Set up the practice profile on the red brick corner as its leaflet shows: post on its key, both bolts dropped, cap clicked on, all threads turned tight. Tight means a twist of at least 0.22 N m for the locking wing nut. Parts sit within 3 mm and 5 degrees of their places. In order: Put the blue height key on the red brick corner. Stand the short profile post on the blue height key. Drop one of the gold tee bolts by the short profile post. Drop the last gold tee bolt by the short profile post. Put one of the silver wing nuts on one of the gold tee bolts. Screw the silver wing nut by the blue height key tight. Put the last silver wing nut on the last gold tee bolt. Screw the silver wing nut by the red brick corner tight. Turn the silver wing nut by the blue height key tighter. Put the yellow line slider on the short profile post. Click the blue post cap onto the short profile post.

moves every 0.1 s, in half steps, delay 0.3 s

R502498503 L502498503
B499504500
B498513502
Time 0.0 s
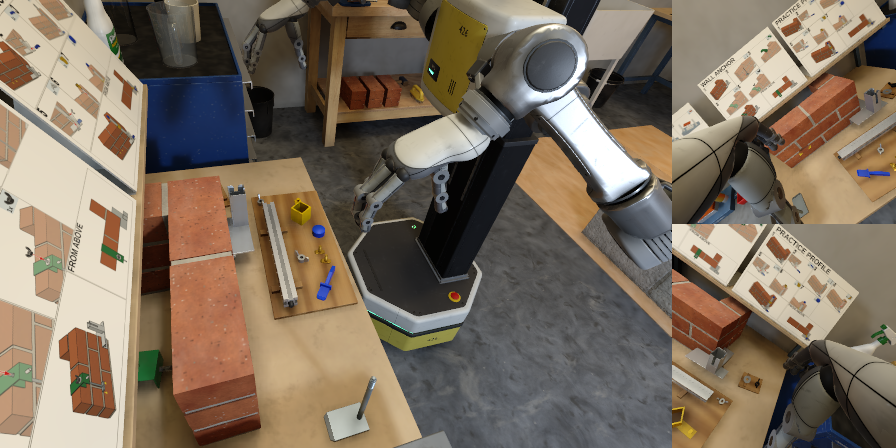C545 R478593473500600500404500473103t509490633i525612635m507613635r489613631e483547566 L533589352500600500596500526104t509510633i525388635m506387635r489387631e629590352

B495526503
B493539505
B491550506
B490557507
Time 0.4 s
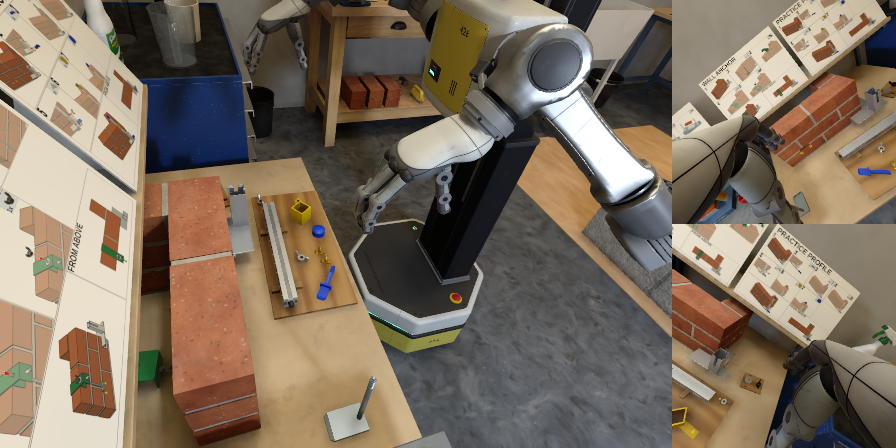C545 R480594469500600500404500473103t509490633i525612635m507613635r489613631e485547560 L536588349500600500596500527104t509510633i525388635m506387635r489387631e632590348

B488560507
B488559507
B490555507
B491548506
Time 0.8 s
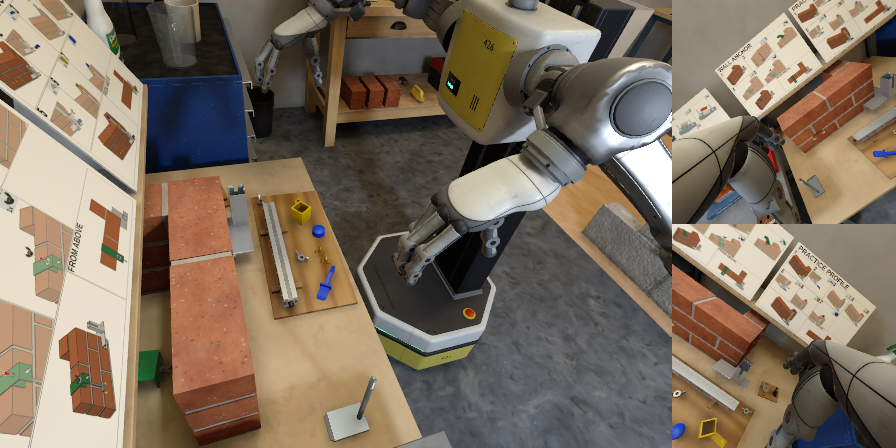C545 R491593445500600500404500471103t509490633i525612635m507613635r489613631e494547538 L549589326500600500596500529104t509510633i525388635m506387635r489387631e645590328

B493538505
B495526504
B498512502
hold
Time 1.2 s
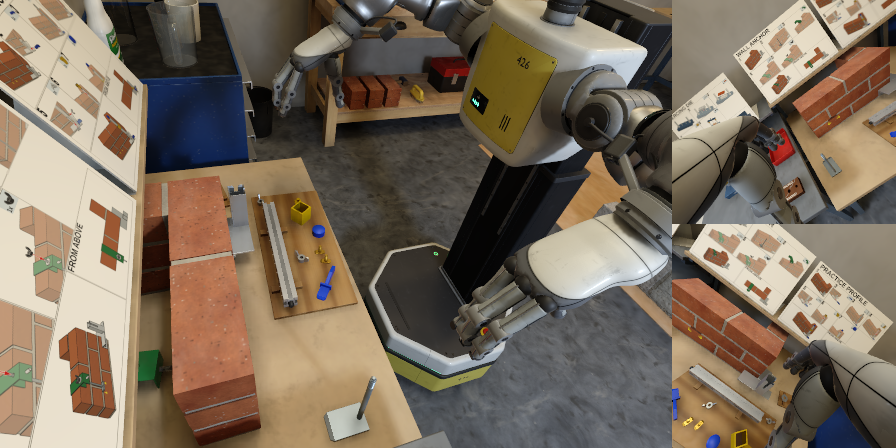C545 R501593425500600501405500470103t509490633i525612635m507613635r489613631e503547518 L561589306500600501595500530104t509510633i525388635m506387635r489387631e657589310

hold
hold
hold
hold
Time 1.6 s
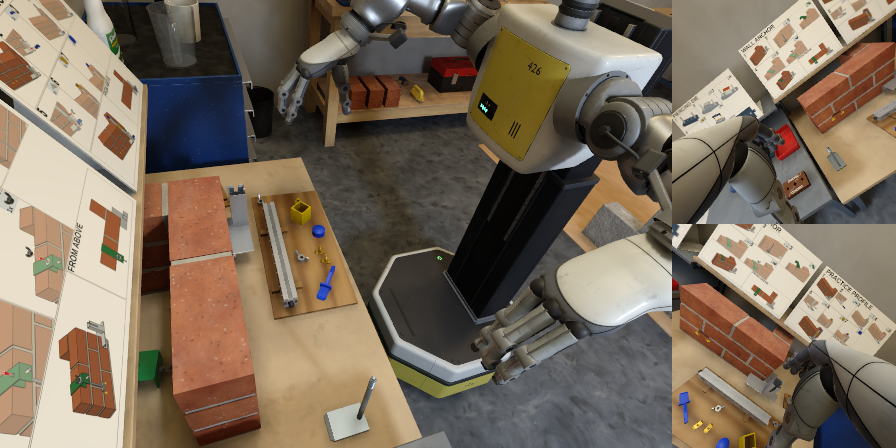C545 R502594423500600500405500469103t509490633i525612635m507613635r489613631e504548515 L563589305500600500595500530104t509510633i525388635m506387635r489387631e659589308

L503498500
hold
hold
hold
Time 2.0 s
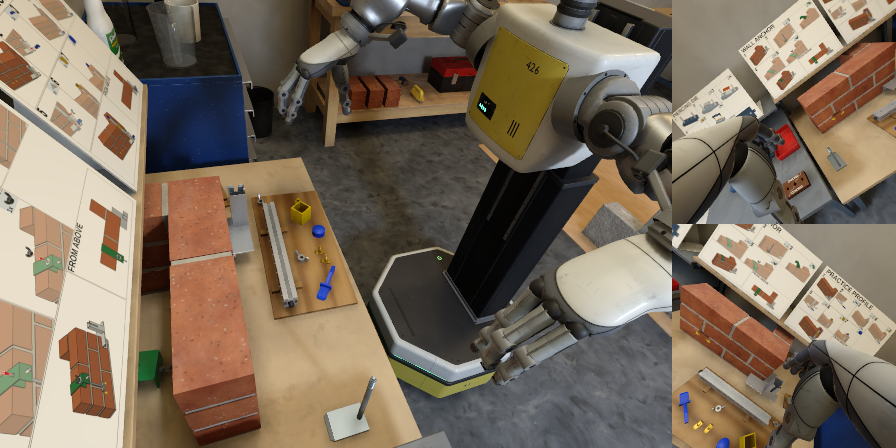C545 R503593422500600500405500469103t509490633i525612635m507613635r489613631e504547514 L563589303500600501595500531104t509510633i525388635m506387635r489387631e659590308

hold
hold
R508502501496500495500
R519506498490502487500e498510507
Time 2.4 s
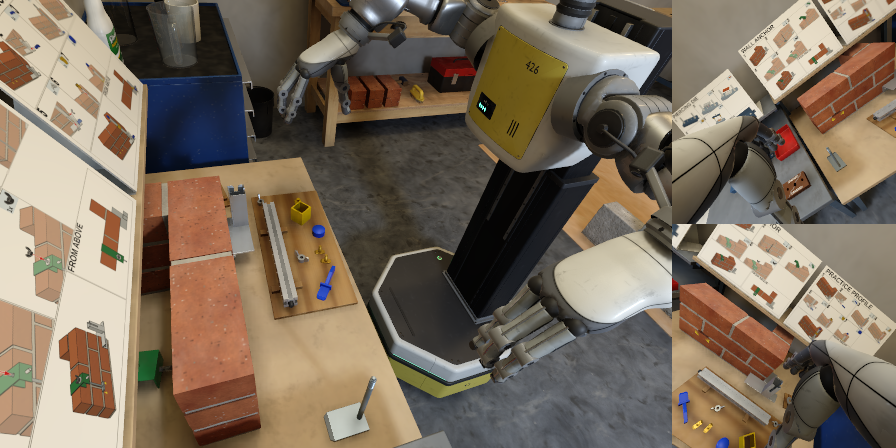C545 R502593422500600500405500469103t509490633i525612635m507613635r489613631e504547515 L563589304500600500595500531104t509510633i525388635m506387635r489387631e659590308

R531510494483506478500e497514515
R544510488474510467500e498516520
R559508484466514456500e500518526
R571502480460518442500e499526534
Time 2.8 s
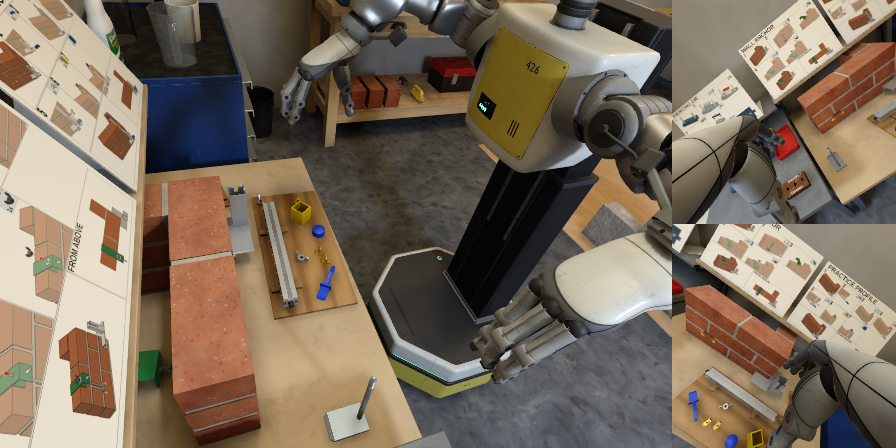C545 R506595421508599494405506471103t509490633i525612635m507613635r489613631e504549516 L563589304500600500595500531104t509510633i525388635m506387635r489387631e659589308

R582490479456526430500e498536542
R586470476452534416500e500538546
R581446477449544403500e503542556
R568422480449552390500e507542561
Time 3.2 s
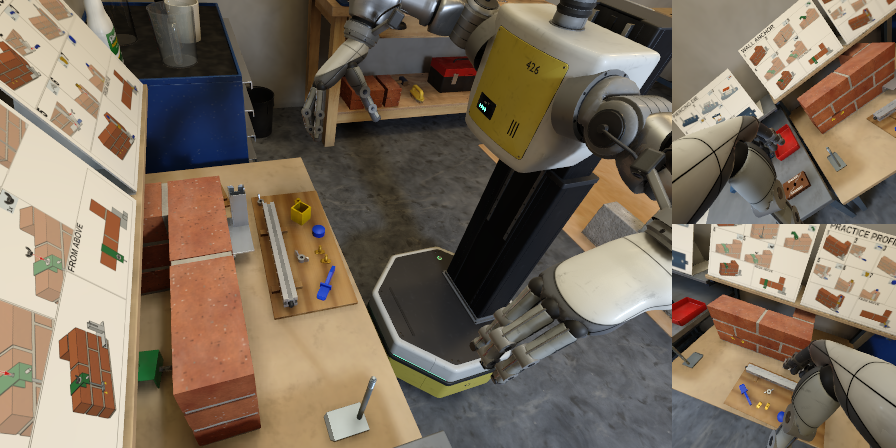C545 R521595416541585467409536478103t509490633i525612635m506613635r489613631e503553522 L563589304500600500595500531104t509510633i525388635m506387635r489387631e659589308

R545400485452558377500e511544565
R512382493458564365500e513546566
R471374502461570353500e517550568
R430376514465572345500e520552571
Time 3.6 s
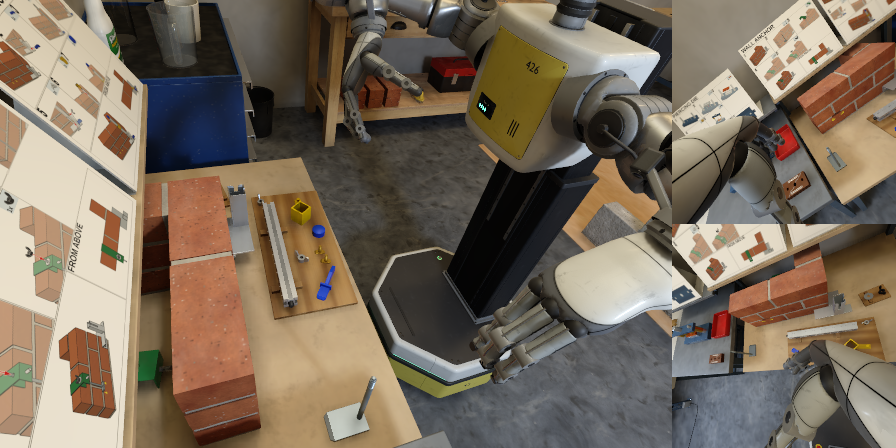C545 R536578409564525428450585484103t509490633i525612635m506613635r489613631e504560534 L563589304500600500595500531104t509510633i525388635m506387635r489387631e659590308

R389392531466572336500e526552569
R357418548468570332500e527548567
R337452564468570332500
R332490581469568337500
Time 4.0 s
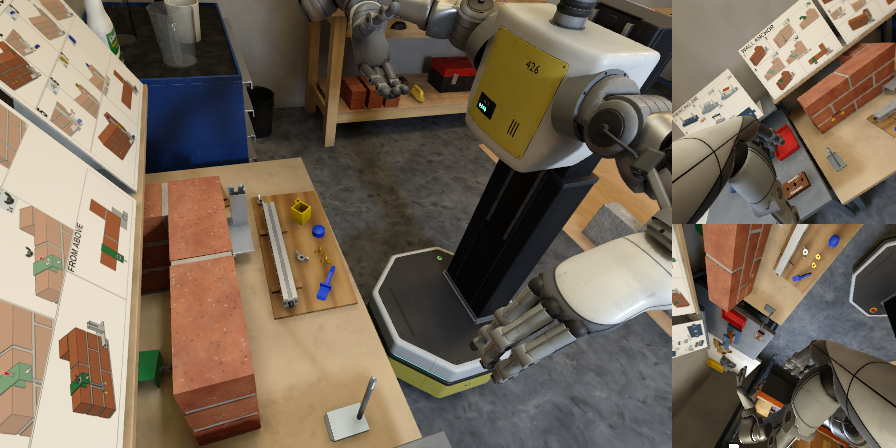C545 R522551410508461408539586467103t509490633i525612635m506613635r489613631e508567548 L563589304500600500595500531104t509510633i525388635m506387635r489387631e659590308

R337532594468568342500
R354568602470570348500e531530549
R379600608473570356500e529526543
R409626611478570365500e532522544
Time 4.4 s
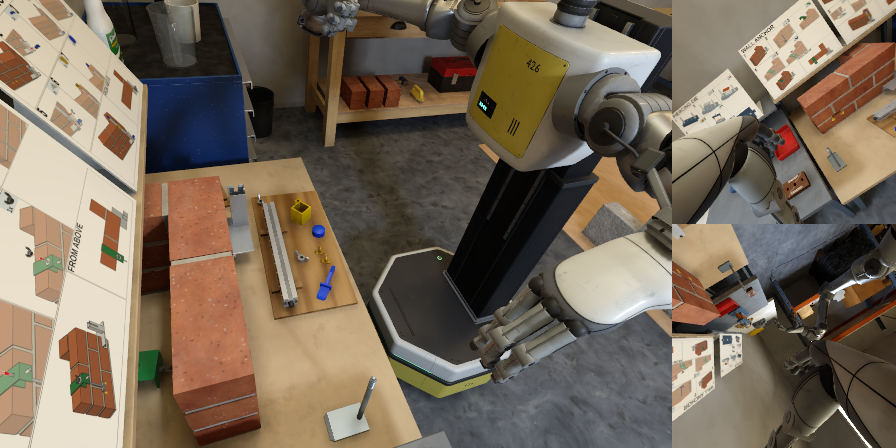C545 R484549425429487431570502428103t509490633i525612635m506613635r489613631e515573561 L563589304500600500595500531104t509510633i525388635m506387635r489387631e659590308

R442638614482570377500e530520538
R475642611488568387500e527510535
R501640606495564400500e526506530
R521628598499560412500e524502527
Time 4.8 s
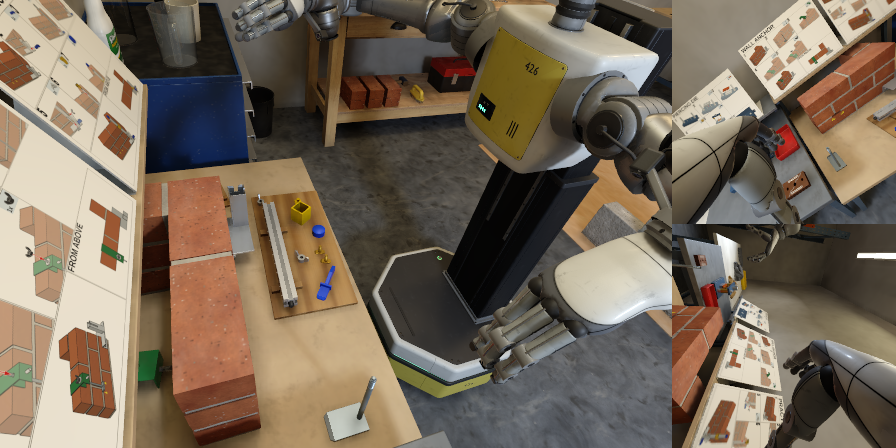C545 R464571444422550462513453413103t509490633i525612635m506613635r489613631e519576568 L563589304500600500595500531104t509510633i525388635m506387635r489387631e659590308

R537610590502556422500e519496521
R546600581505550432500e518500519
R546576568508542445500e513498513
R543558555510532457500e508502507
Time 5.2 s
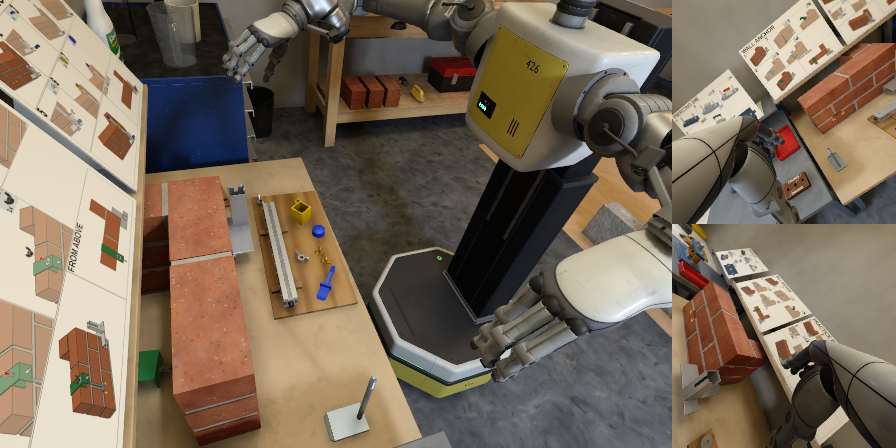C545 R466600466461591486446465424103t509490633i525612635m506613635r489613631e525577575 L563589304500600500595500531104t509510633i525388635m506387635r489387631e659589308

R535542541508524468500
R525526529507516479500
R514512515504508489500
R507502505
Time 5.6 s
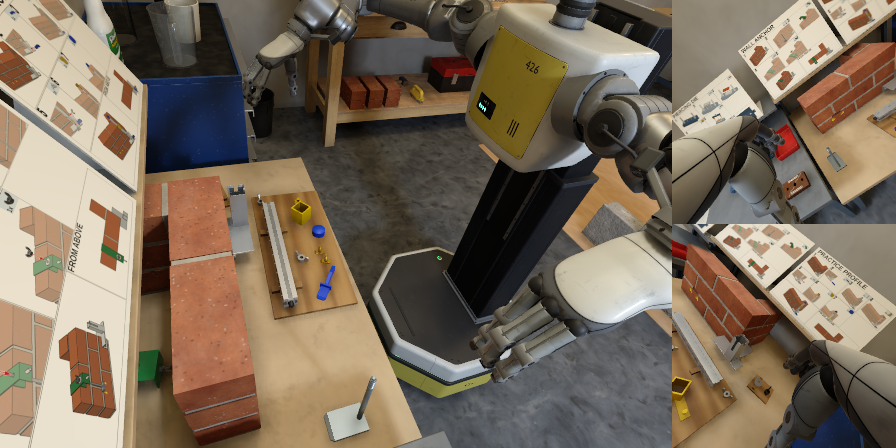C545 R476617480495600498418495443103t509490633i525612635m506613635r489613631e530578580 L563589304500600500595500531104t509510633i525388635m506387635r489387631e659590308

hold
hold
hold
hold
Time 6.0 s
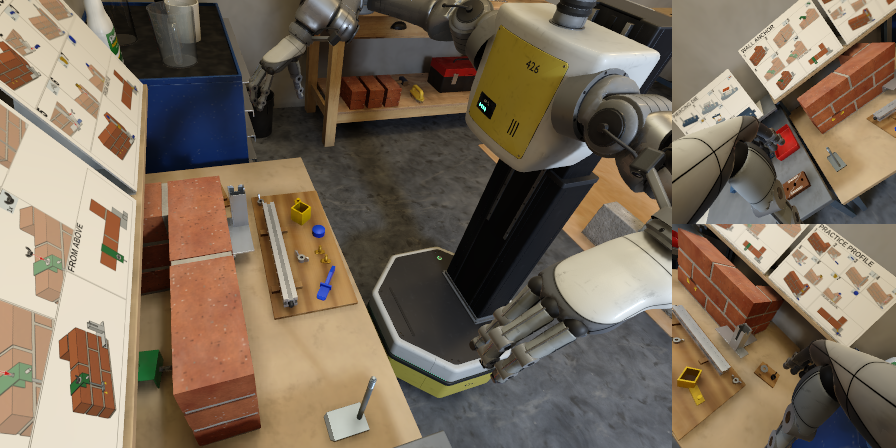C545 R478619482500600500416500446103t509490633i525612635m506613635r489613631e530577580 L563589304500600500595500531104t509510633i525388635m506387635r489387631e659590308

R502498503
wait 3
R522514457500510500500t500503501i500497501m500496500r500496500
R545532411500520500500t501507501i500493501m500493500r500493500
R557544384500524500500t501509500i500490500m500491500r500491500
R557544384501524502500t502510500i500490499m500490500r500490500
R555544386501526502500t502509500i500491499m500490500r500490500
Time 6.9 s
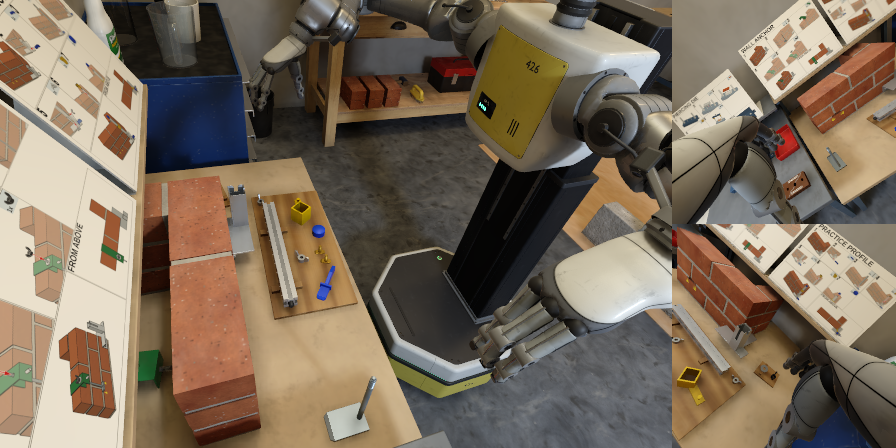C545 R481620477500600500414500450102t509492634i525610636m506610635r489611631e524583573 L563589304500600500595500531104t509510633i525388635m506387635r489387631e659589308

R557544387500526500500t502510500i500491500m500489500r500490500e445568355
R552550388500524500500t502510500i500491500m500489500r500490500e458560352
R549552388500524500500t502510500i500490500m500489500r500489500e470550351
R547556387500524500500t502510500i500490500m500490500r500489500e472512354
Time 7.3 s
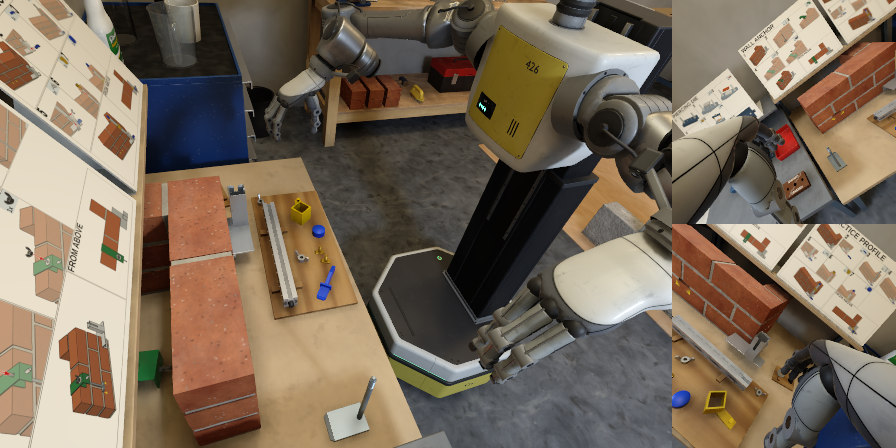C545 R492630453500600500406500466076t511505634i525596635m506597635r489598631e511598547 L563589304500600500595500531104t509510633i525388635m506387635r489387631e659589308

R543558390500524500500t502510500i500489500m500490500r500489500e473474359
R540560392500524500500t502509500i500489500m500490500r500490500e476446359
R537564395500526500500t501509500i500490500r500495500e489448356
R534564394498526501500t501508500i500496500m500495500r500495500e508472357
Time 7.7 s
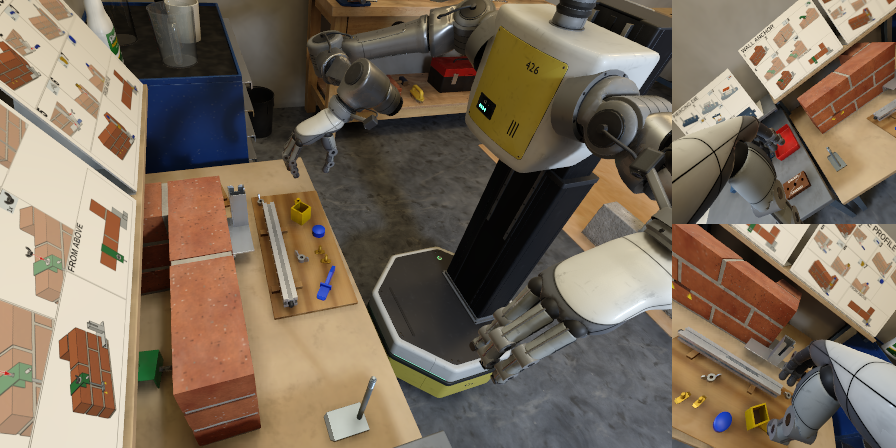C545 R503641430500600500401500484049t513518634i525583635m506583635r489583631e506602517 L563589304500600500595500531104t509510633i525388635m506387635r489387631e659589308

R533566393498524501500t500503500i500497500m500496500r500496500e524494359
R534566394497524500500t500499500i500499500m500499500e541520367
R532560401497522500500t500504499i500496499m500498499e547512375
R522538437497514500500t500501500i500499500m500499500e533500419
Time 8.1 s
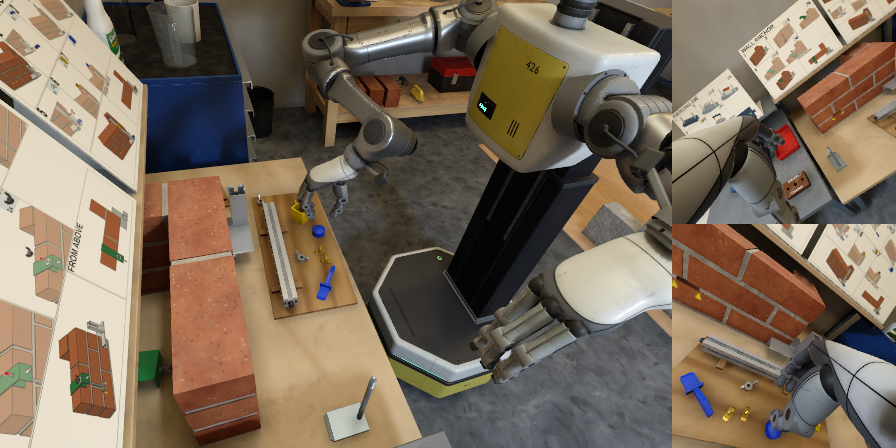C545 R510655408500600501400500502029t515528634i525573635m506574635r489575631e507595487 L563589304500600500595500531104t509510633i525388635m506387635r489387631e659589308

R510512477t500502500e513494467
Rt500506499i500497500m500498500
Rt500501500i500499500m500499500
Rt500499500i500501500m500501500
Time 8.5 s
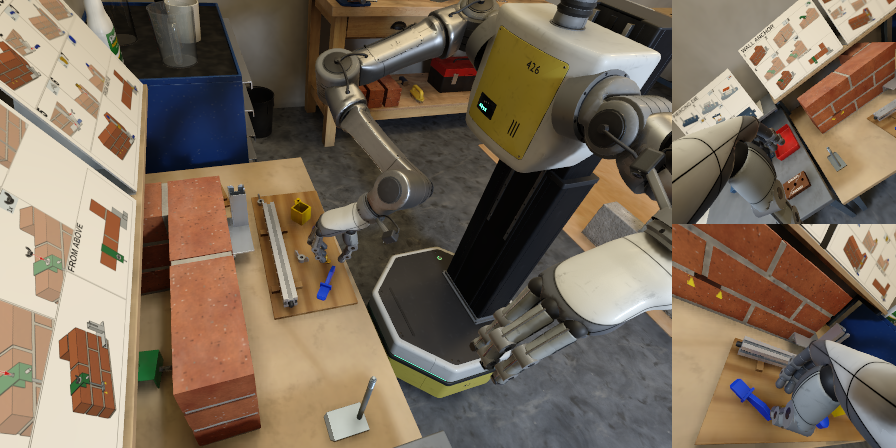C545 R516665391500600501401500515025t515530634i525571635m506572635r489572631e514596470 L563589303500600500595500531104t509510633i525388635m506387635r489387631e659589308

Rt499497501m500501500
Ri500502500 L504498502
hold
L504496505
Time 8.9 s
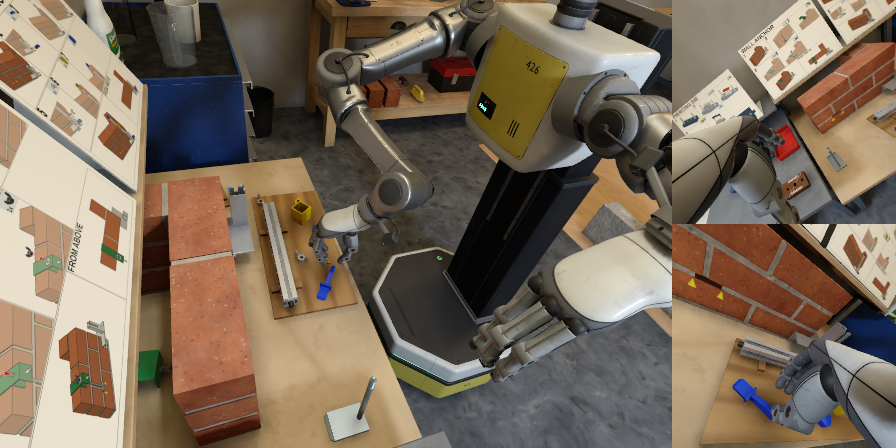C545 R516665392500600500401500514023t515531634i525570635m506571635r489572631e514596471 L563589304500600500595500531104t509510633i525388635m506387635r489387631e659589308

L502496503
hold
hold
Lm500501500
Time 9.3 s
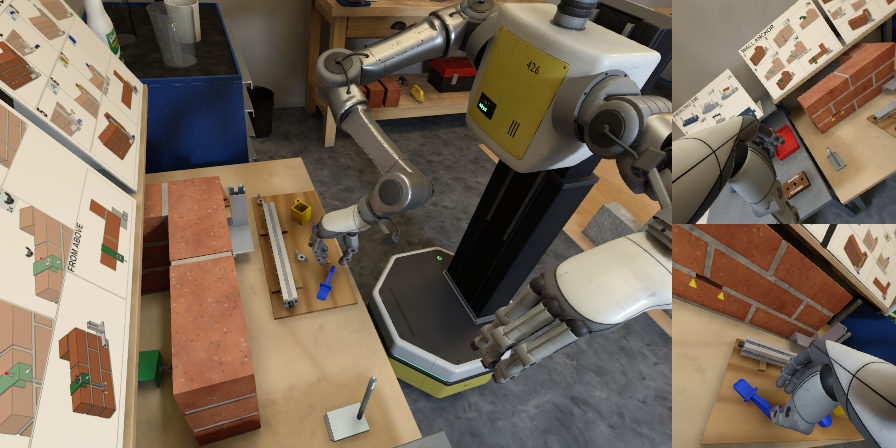C545 R516665391500600500401500514025t515530634i525572635m506572635r489572631e514596471 L563589304500600500595500531104t509510633i525388635m506387635r489387631e659589308

R501498502 Li497500500m499516499r500509501
Li494500500m498543486r499540495
Li493500500m500557462r500565467
Li495500500m502543450r500553446
Lm502519463r502524454
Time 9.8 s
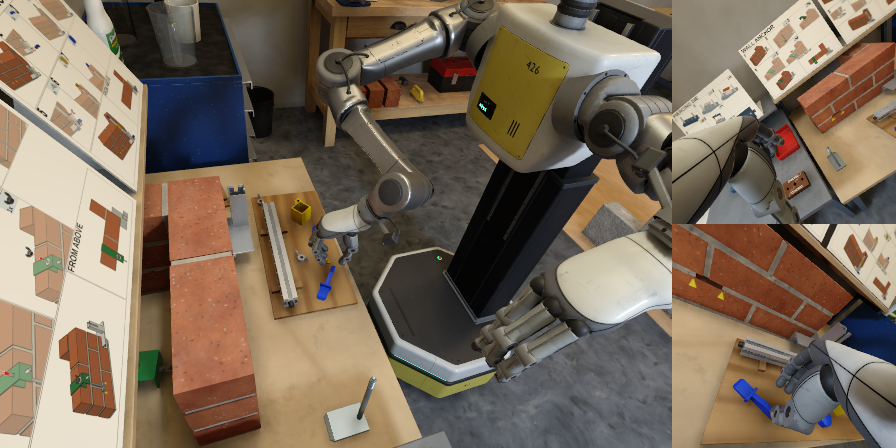C545 R516665391500600500401500514025t515530634i525572635m506572635r489572631e514596471 L563589304500600500595500531095t509510633i522388635m505410632r488404632e659589308

Lr501504477
Lr501501493
Lm500500499r500499495
hold
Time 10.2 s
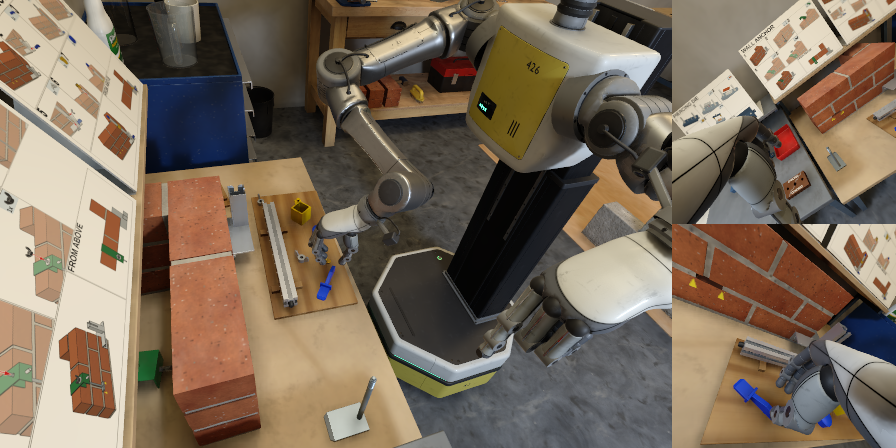C545 R516665391500600500401500514025t515530634i525572635m506572635r489572631e514596471 L563589304500600500595500531073t509510633i517388634m507453583r489457578e659589308

hold
hold
hold
hold
hold
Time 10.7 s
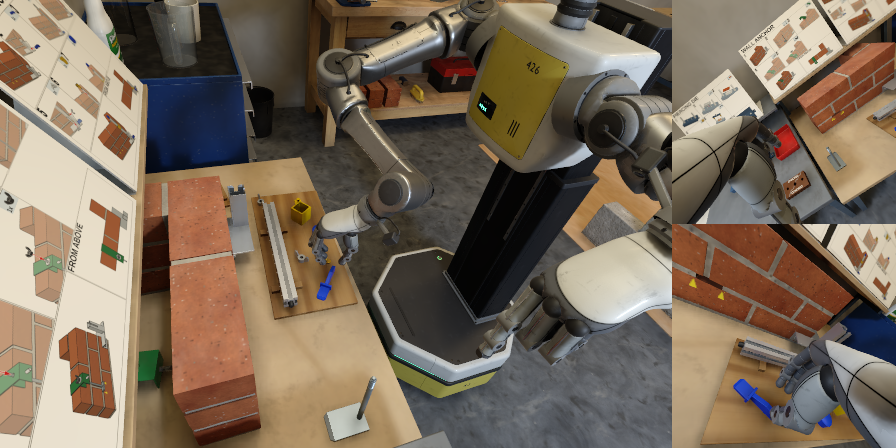C545 R516665391500600500401500514025t515530634i525572635m506572635r489572631e514596471 L563589304500600500595500531073t509510633i517388634m507453581r489456572e659589308

R500528503
R500556503
R501562502
R501548502
R502526503e507510492
Re502500493
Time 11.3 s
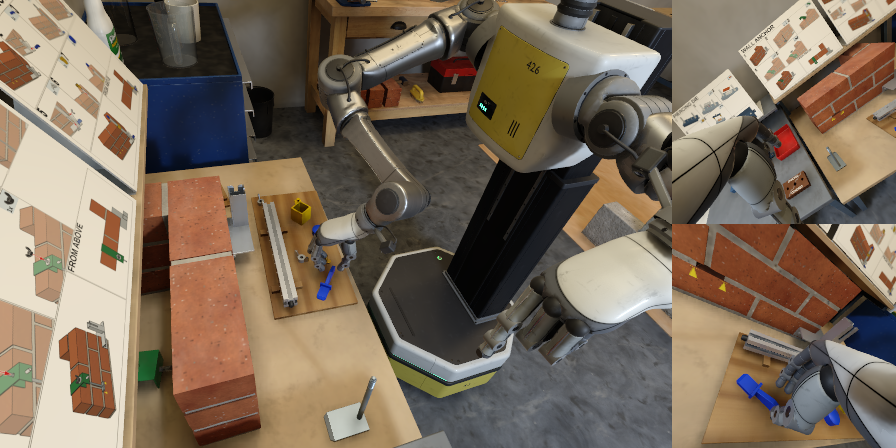C545 R515673391500600500401500514025t515530634i525572635m506572635r489572631e515600471 L563589304500600500595500531073t509510633i517388634m507453581r489456572e659589308

R501498502
hold
hold
hold
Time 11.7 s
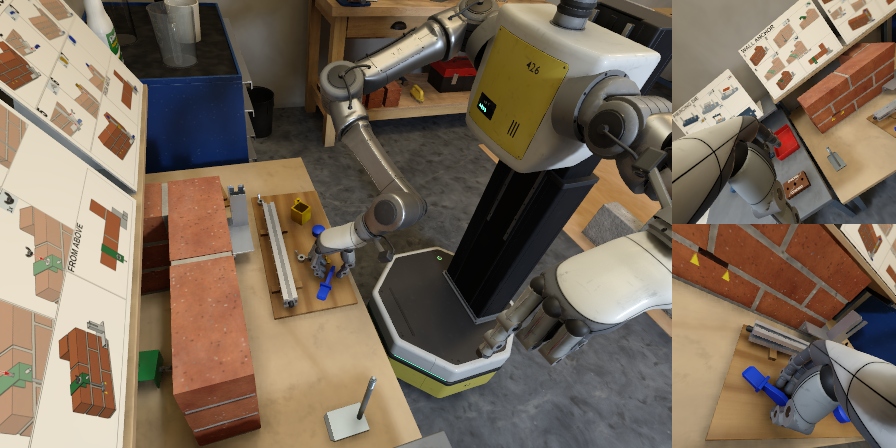C545 R516678391500600500401500514025t515530634i525572635m506572635r489572631e516603470 L563589304500600500595500531073t509510633i517388634m507453581r489456572e659589308

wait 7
Rt500501500
Rt501504500i500497500m500497500r500496500
Rt501505500i500496500m500495500r500495500
Rt501505500i500496500r500495500
Rt501505500i500496500m500495500r500495500
Rt501504500i500496500m500495500r500495500
Rt501504500i500496500m500495500r500495500
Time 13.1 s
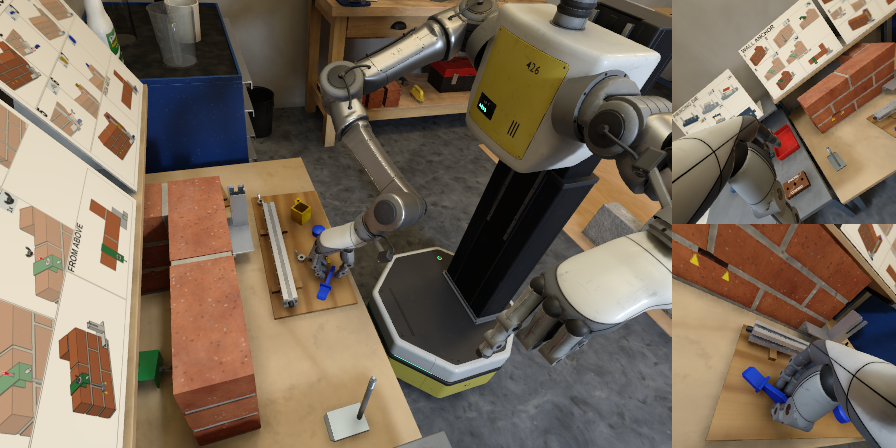C545 R516678391500600500401500514018t516534634i525569635m506568635r489568631e516603470 L563589304500600500595500531073t509510633i517388634m507453581r489456572e659589308

Rt501504500i500495500m500495500r500495500
Rt501504500i500495500m500495500r500495500
Rt500499500i500500499m500495500r500495500
Rt501506498i499496499m500499499r500496500
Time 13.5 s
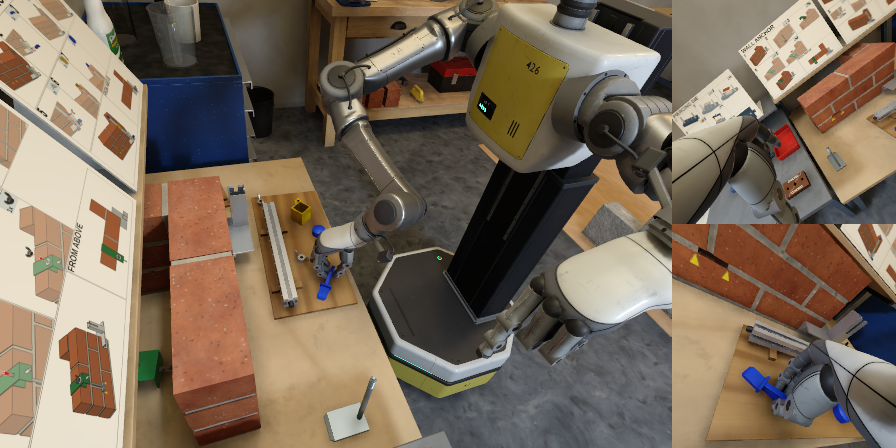C545 R516678391500600500401500514007t517539635i525563636m506561635r489561631e516603470 L563589304500600500595500531073t509510633i517388634m507453581r489456572e659589308

Rt502518494i498491497m500497498
Rt503528489i498486495m500494497
R501480502t503528488i498485494m499492496r500495498
R501452502t503528488i498484494m499491496r500494497
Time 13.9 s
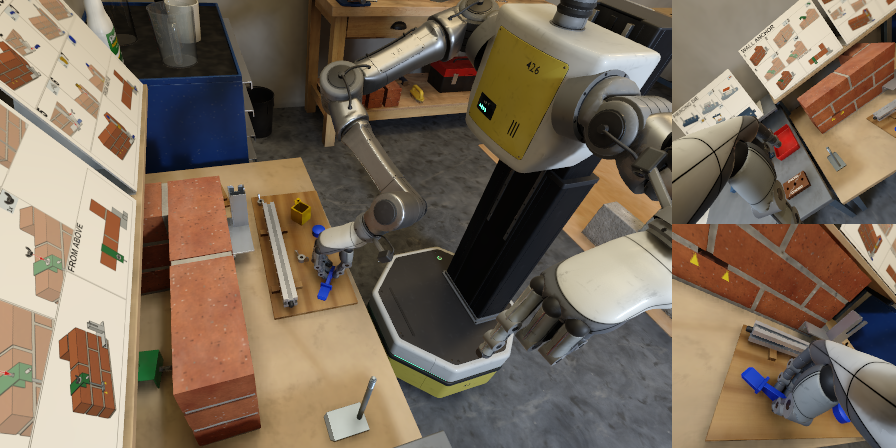C545 R516678391500600500401500514004t517540634i525562635m507559635r489557632e516603470 L563589304500600500595500531073t509510633i517388634m507453581r489456572e659589308

R499432511500498500500t503527488
R494428528500496500500t503527488e474454528
R484436561500488500500t503528487r500496498
R474450599500480500500t503528487
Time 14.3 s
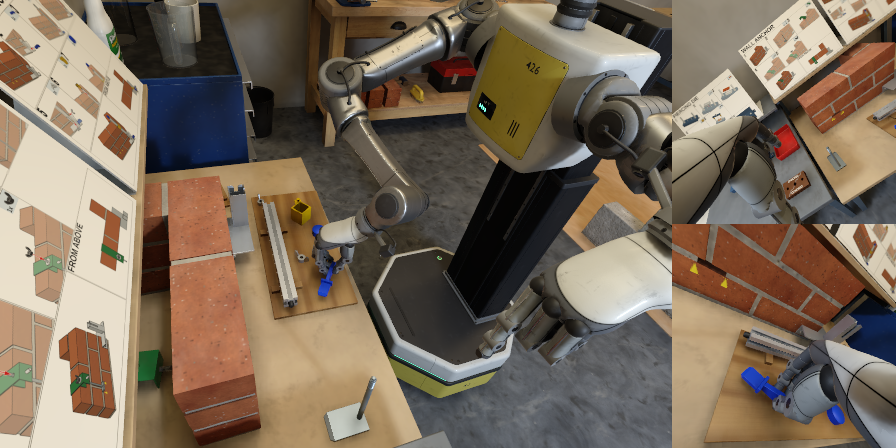C545 R515670392500600500401500514002t517541634i526561636m506559635r489556631e514599471 L563589304500600500595500531073t509510633i517388634m507453581r489456572e659589308

R461464625500474500500t503528488e455462634
R450472631502472499500t503528488e463454648
R435478622502472499500t503528488e478454647
R418484610502472499500t503528488e491456647
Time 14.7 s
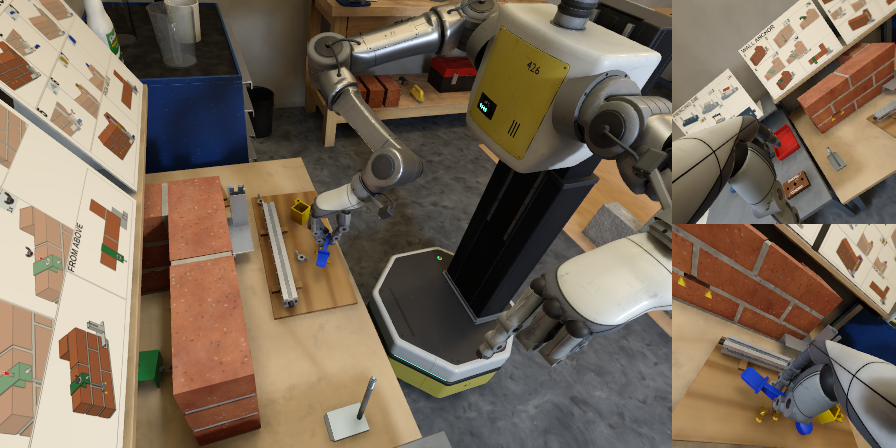C545 R510659409499600499400499502002t517542634i526561636m506559635r488556631e505590491 L563589304500600500595500530073t509510633i517388634m507453581r489456572e659590308

R401492595500472500500t503528488e502462633
R388498580500472500500t503528488e509464612
R381504568500474500500t503528488e512468587
R377506563500474500500t503528488i496484493
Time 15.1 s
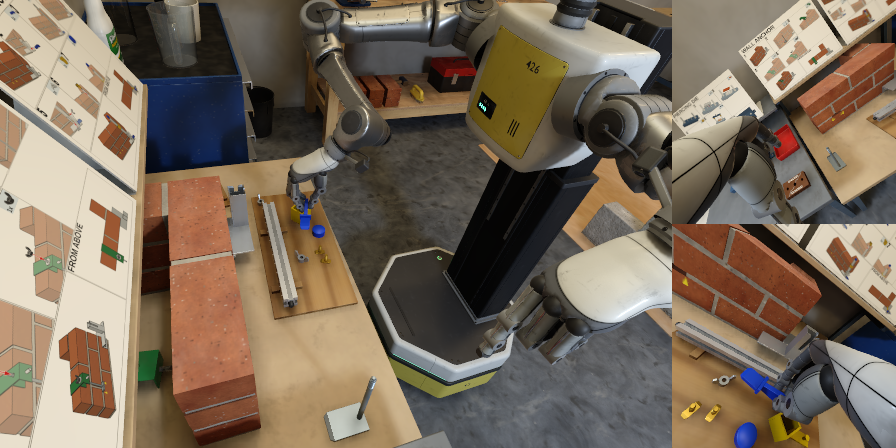C545 R493656430500600500402500481002t517541634i526561636m506559635r488556631e502581520 L563589304500600500595500531073t509510633i517388634m507453581r489456572e659590308

R376506562498474501500t502528488
R374508563498474501500t502528488i497484493
R394520540498478501500t502527488e503500510
R427538504498486501500t502527488r501497499e494520477
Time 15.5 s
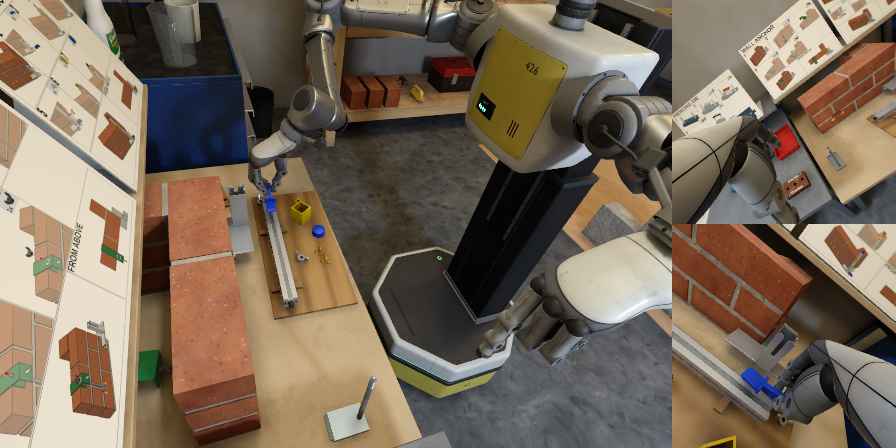C545 R468657443500600501407500463002t517542634i524561636m506559635r488555631e504576536 L563589304500600500595500531073t509510633i517388634m507453581r489456572e659590308

R461538482t502528488e493532468
R486522485t502528488e496524478
R498504497t502527488e499506493
Rt502527488
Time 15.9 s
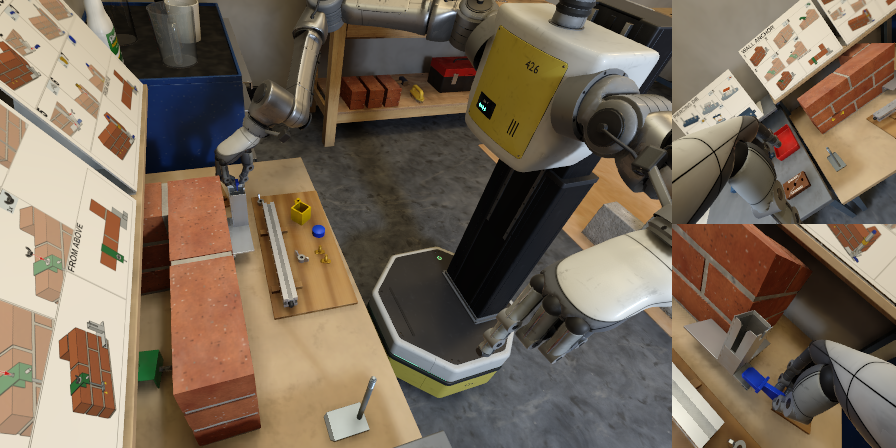C545 R452664446500600501412501453002t517542634i524561636m506559635r489556631e504578535 L563589304500600500595500531073t509510633i517388634m507453581r489456572e659590308

Rt502527488
Rt502527488
Rt502527488
Rt501527488
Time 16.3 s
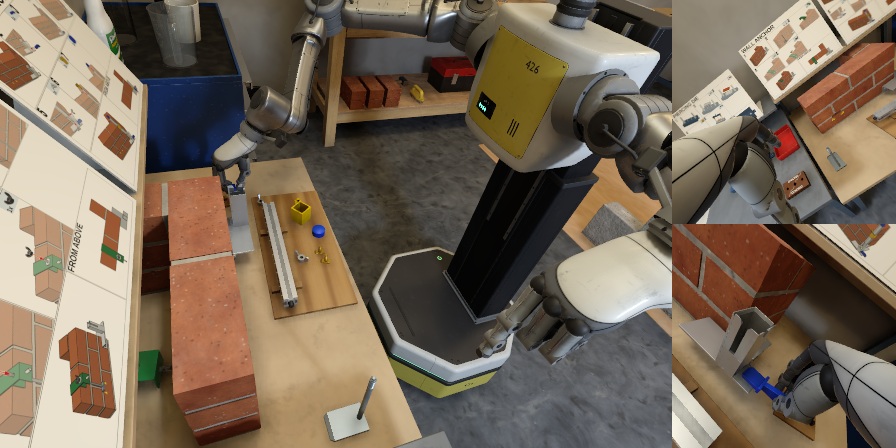C545 R452664445500600500412500453002t517542634i524561636m506559635r489556631e504578534 L563589304500600500595500531073t509510633i517388634m507453581r489456572e659590308

Rt501527488
Rt501527488
Rt501527488
Rt501527488
Rt501527488
Rt501527488
Rt501527488
Rt501527488
Rt501527488
Rt501527488
Rt501527488
Rt501527488
Rt500527488
R501500502497500500500t500527488
R501508502492498496500t500527488
R501512502488496494500t500527488
R502510503490498497500t500527488
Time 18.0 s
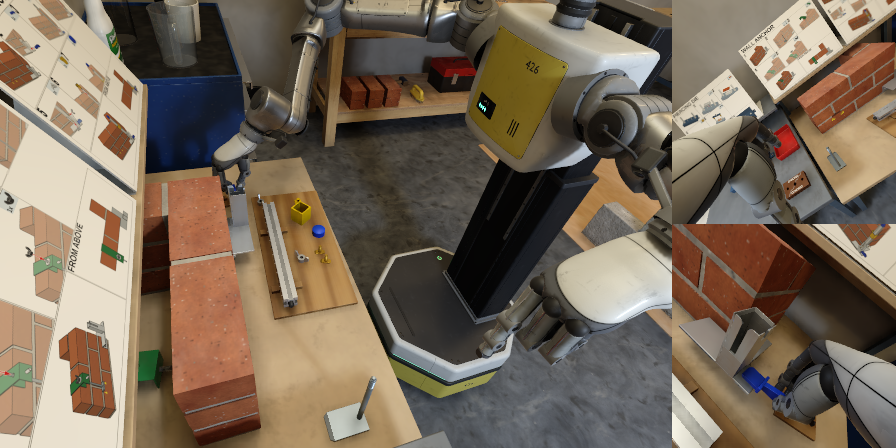C545 R451664445500600500412500453002t517541634i524561636m506559635r489556631e504579534 L563589304500600500595500531073t509510633i517388634m507453581r489456572e659590308

R501502502t500527488
R503498495t500527488
R506498488t500527488
R508500484t500527488
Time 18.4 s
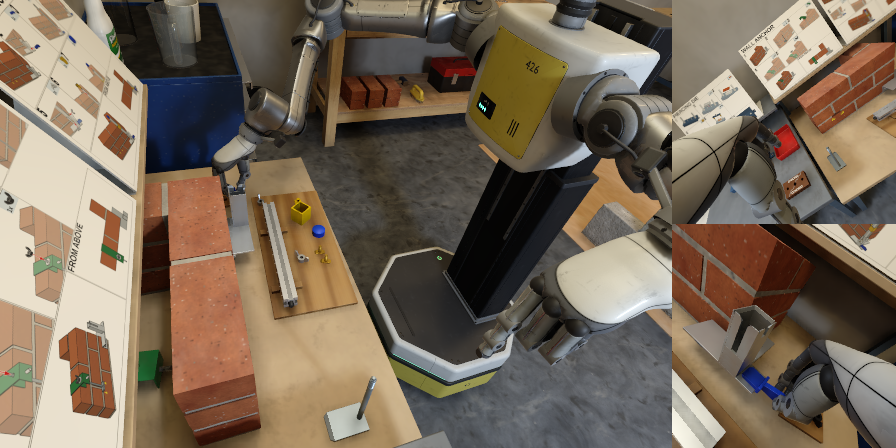C545 R452666445502600494412499452002t517541634i524561636m506559635r489556631e505581536 L563589304500600500595500531073t509510633i517388634m507453581r489456572e659590308

R506500482t500527488
R508498481t500527488
R508498478t500527488
R510498474t500527488
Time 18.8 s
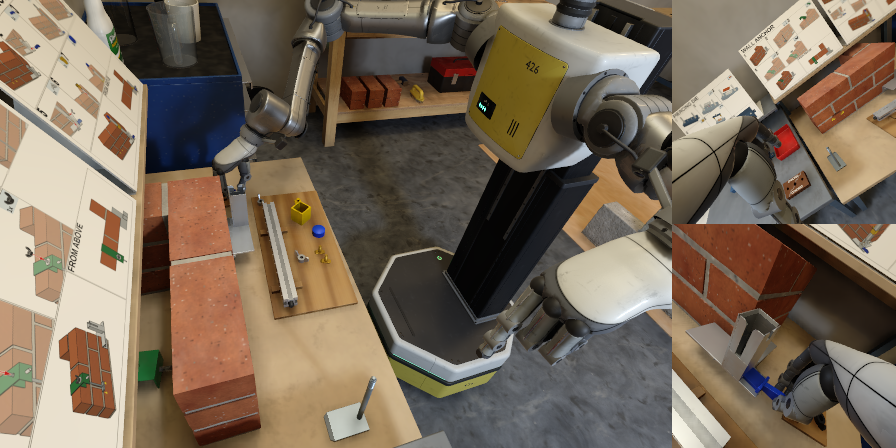C545 R452667442502600494412499452002t517541634i524561636m506559635r489555631e504582535 L563589304500600500595500531073t509510633i517388634m507453581r489456572e659590308

R510498477t500527488
R507498487t499527488
Rt499527488
Rt499527488
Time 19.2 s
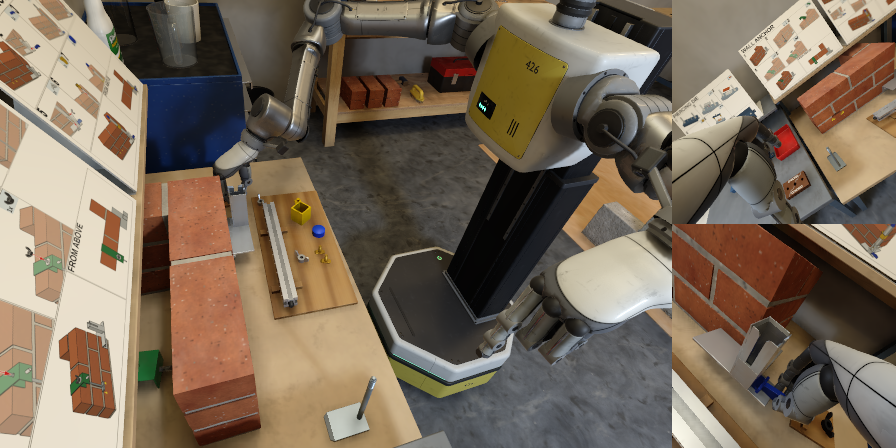C545 R454667437502600494412499452002t517541634i524561636m506558635r489555631e504583530 L563589304500600500595500531073t509510633i517388634m507453581r489456572e659590308

Rt499527488
Rt499527488
Rt499527488
Rt499527488
